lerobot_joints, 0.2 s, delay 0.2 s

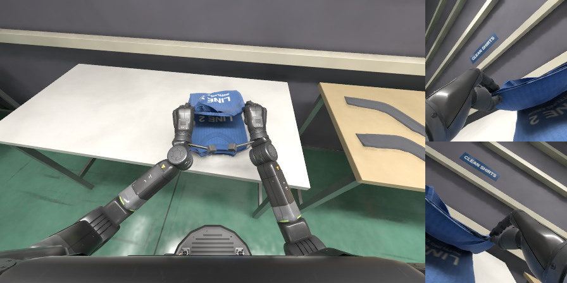R joints 8 7 -16 104 -46 -16 53, 573 -136 171, 88 8 -46, 46 2 89, 0, tips 15 41 125, 22 51 126, 9 54 127, -12 47 122, -27 49 109. L joints 21 21 -46 105 -61 -48 82, 559 86 175, 88 -2 -47, -47 -1 -88, 2, tips 15 -38 124, 21 -56 127, 6 -53 127, -13 -47 122, -27 -49 109. Torso joints 329. Base. Head 0 52. Camera 75 0 613, 60 0 -80, 0 -100 0
{"right_j1.pos": 8.2, "right_j2.pos": 6.8, "right_j3.pos": -15.9, "right_j4.pos": 104.4, "right_j5.pos": -46.0, "right_j6.pos": -16.5, "right_j7.pos": 53.0, "right_grip.pos": 0, "right_thumb_x.pos": 14.7, "right_thumb_y.pos": 41.2, "right_thumb_z.pos": 124.9, "right_index_x.pos": 22.2, "right_index_y.pos": 50.6, "right_index_z.pos": 125.8, "right_middle_x.pos": 8.8, "right_middle_y.pos": 54.3, "right_middle_z.pos": 126.7, "right_ring_x.pos": -12.3, "right_ring_y.pos": 46.7, "right_ring_z.pos": 121.7, "right_little_x.pos": -27.5, "right_little_y.pos": 49.2, "right_little_z.pos": 109.5, "left_j1.pos": 21.5, "left_j2.pos": 20.8, "left_j3.pos": -46.3, "left_j4.pos": 104.8, "left_j5.pos": -61.1, "left_j6.pos": -48.3, "left_j7.pos": 82.0, "left_grip.pos": 2, "left_thumb_x.pos": 15.2, "left_thumb_y.pos": -37.9, "left_thumb_z.pos": 124.1, "left_index_x.pos": 21.1, "left_index_y.pos": -55.7, "left_index_z.pos": 126.9, "left_middle_x.pos": 5.9, "left_middle_y.pos": -53.4, "left_middle_z.pos": 127.4, "left_ring_x.pos": -12.5, "left_ring_y.pos": -47.2, "left_ring_z.pos": 121.7, "left_little_x.pos": -27.2, "left_little_y.pos": -49.3, "left_little_z.pos": 109.2, "t1.pos": 329.1, "forward.pos": 0.0, "left.pos": 0.0, "turn_left.pos": 0.0, "pan.pos": 0.1, "tilt.pos": 51.9}

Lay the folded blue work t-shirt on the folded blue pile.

{"right_j1.pos": 3.7, "right_j2.pos": 2.9, "right_j3.pos": -12.6, "right_j4.pos": 104.1, "right_j5.pos": -50.4, "right_j6.pos": -11.0, "right_j7.pos": 53.5, "right_grip.pos": 0, "right_thumb_x.pos": 20.9, "right_thumb_y.pos": 84.9, "right_thumb_z.pos": 98.8, "right_index_x.pos": 18.3, "right_index_y.pos": 24.9, "right_index_z.pos": 112.9, "right_middle_x.pos": 4.9, "right_middle_y.pos": 38.7, "right_middle_z.pos": 118.5, "right_ring_x.pos": -12.2, "right_ring_y.pos": 47.3, "right_ring_z.pos": 121.6, "right_little_x.pos": -27.4, "right_little_y.pos": 49.1, "right_little_z.pos": 109.5, "left_j1.pos": 18.5, "left_j2.pos": 21.7, "left_j3.pos": -47.6, "left_j4.pos": 104.4, "left_j5.pos": -66.2, "left_j6.pos": -48.8, "left_j7.pos": 86.7, "left_grip.pos": 0, "left_thumb_x.pos": 20.8, "left_thumb_y.pos": -79.3, "left_thumb_z.pos": 99.9, "left_index_x.pos": 18.5, "left_index_y.pos": -27.5, "left_index_z.pos": 112.6, "left_middle_x.pos": 4.9, "left_middle_y.pos": -36.8, "left_middle_z.pos": 117.9, "left_ring_x.pos": -12.4, "left_ring_y.pos": -46.5, "left_ring_z.pos": 121.4, "left_little_x.pos": -27.0, "left_little_y.pos": -49.9, "left_little_z.pos": 109.1, "t1.pos": 328.8, "forward.pos": 0.0, "left.pos": 0.1, "turn_left.pos": 0.0, "pan.pos": 0.1, "tilt.pos": 51.9}
